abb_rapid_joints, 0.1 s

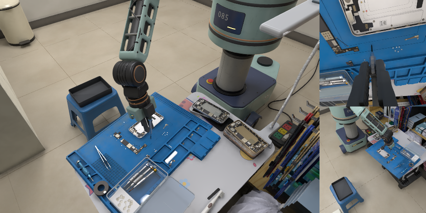R joints 16 96 46 57 -45 45 -80, 676 127 473, -5 29 -95, -98 -17 0, 10. Torso joints 20. Camera 945 521 1083, -44 -55 -71, -77 63 -1
MoveAbsJ [16.0,95.6,45.9,57.1,-45.3,45.3,-79.9], vmax, fine, tool0;
g_MoveTo 9.9;
Set_torso [20.4];

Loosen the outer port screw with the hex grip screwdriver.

MoveAbsJ [9.3,91.4,37.0,58.7,-49.8,44.0,-68.5], vmax, fine, tool0;
g_MoveTo 0.0;
